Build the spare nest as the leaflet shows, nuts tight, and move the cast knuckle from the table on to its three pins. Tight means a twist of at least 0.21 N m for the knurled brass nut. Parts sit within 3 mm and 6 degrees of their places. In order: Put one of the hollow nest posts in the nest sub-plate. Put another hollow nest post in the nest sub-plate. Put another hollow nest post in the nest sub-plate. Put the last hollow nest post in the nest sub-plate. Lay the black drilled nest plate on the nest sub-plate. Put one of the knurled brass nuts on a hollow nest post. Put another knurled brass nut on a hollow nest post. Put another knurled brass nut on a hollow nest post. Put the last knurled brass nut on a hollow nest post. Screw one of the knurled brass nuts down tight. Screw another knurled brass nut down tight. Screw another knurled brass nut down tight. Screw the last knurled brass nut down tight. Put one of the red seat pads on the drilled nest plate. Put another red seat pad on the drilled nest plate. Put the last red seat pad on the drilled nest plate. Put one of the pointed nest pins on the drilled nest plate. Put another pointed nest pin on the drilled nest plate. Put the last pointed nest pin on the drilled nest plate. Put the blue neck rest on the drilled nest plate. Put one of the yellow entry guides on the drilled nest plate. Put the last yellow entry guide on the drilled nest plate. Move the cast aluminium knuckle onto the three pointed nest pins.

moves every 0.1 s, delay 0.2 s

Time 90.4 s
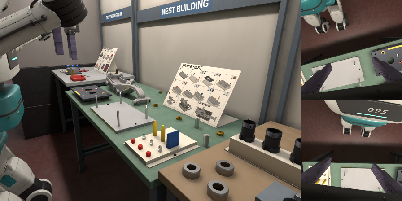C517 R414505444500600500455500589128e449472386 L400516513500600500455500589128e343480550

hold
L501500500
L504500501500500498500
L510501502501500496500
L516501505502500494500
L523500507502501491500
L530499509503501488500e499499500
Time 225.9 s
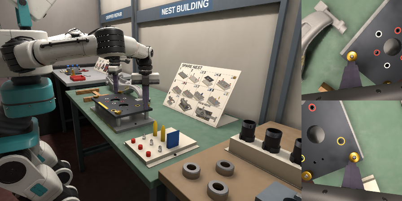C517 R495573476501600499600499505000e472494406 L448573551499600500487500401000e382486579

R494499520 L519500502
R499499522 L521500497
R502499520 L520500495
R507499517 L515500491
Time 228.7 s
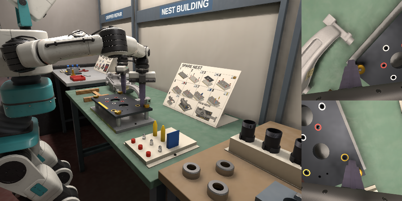C517 R494573489499600500600501505000e472495418 L461573551500600501488501401000e390489572

R519500495 L491500480
R515500489 L485500485
R511500483 L480500492
R505500478 L476500500
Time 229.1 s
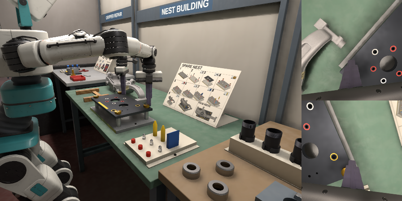C517 R502573488500600501600500505000e472496419 L459573542501600500487500401000e391488571

R500500479 L477500505
R496500481 L480500508
R492500481 L482500512
R485500487 L489500518
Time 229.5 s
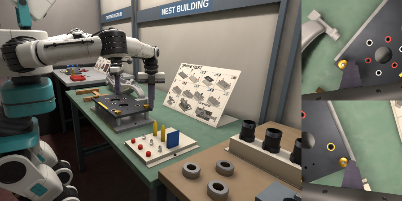C517 R503573480501600501600499504000e472495411 L450573542501600499487499401000e386486576

R482500495 L496500520
R489500497 L498500514
R496500497 L497501505
R500500497 L497500501
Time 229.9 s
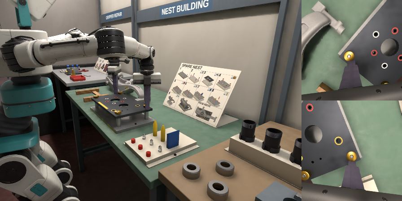C517 R497573476501600500600499505000e472495406 L447573548500600500488500401000e382486579

hold
hold
hold
R499500500500500500540 L500500500500500500540
R499500500500500500540 L500500500500500500540
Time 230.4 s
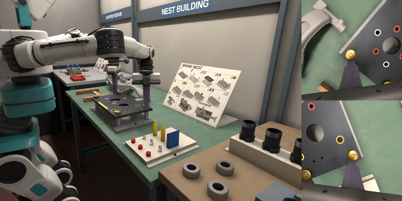C517 R497573475500600500600500505000e472495405 L446573548500600500488500401000e381486580

R500500500500500500540 L500500500500500500540
R501500500500500500540 L500500500500500500540
R500500500500500500540 L500500500500500500529
R500500500500500500527
